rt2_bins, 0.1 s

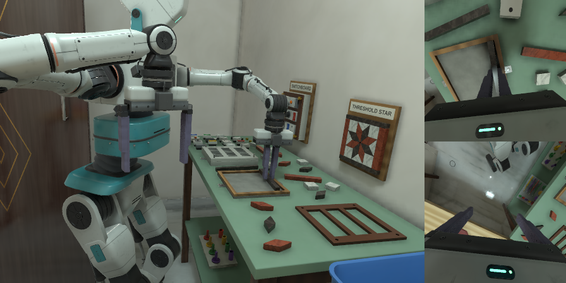R 300 -331 181, 0 0 -100, 63 78 0, 128. L 517 111 31, 0 0 -100, 90 43 0, 14. Base. Camera 593 -890 392, -27 93 -25, 95 30 6

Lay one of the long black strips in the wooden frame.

0 128 128 128 128 128 128 0 130 130 127 128 127 132 254 128 128 128
